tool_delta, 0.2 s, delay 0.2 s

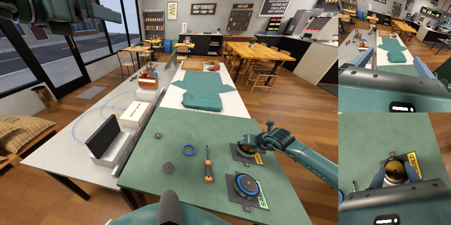R 403 491 364, 15 84 52, 96 0 -28, 54. L -175 -5 375, 47 17 87, 88 -1 -47, 110. Base. Camera 570, 0 62 79, 100 0 0

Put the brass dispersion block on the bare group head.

R496500506500500500490 L500500500 B500500500
